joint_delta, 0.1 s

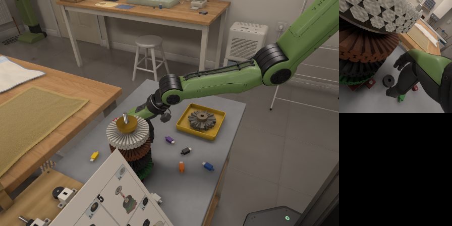R joints 21 13 62 -46 20, 598 -307 42, 3 -1 -100, 93 -35 3, 66, tips 15 6 125, 23 87 126, 6 87 126, -10 40 66. Torso joints 852. Camera 604 251 594, -15 -76 -63, -98 21 -1

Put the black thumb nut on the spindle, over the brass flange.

R502498483517495495t500502500i500497500m500495500r500500500
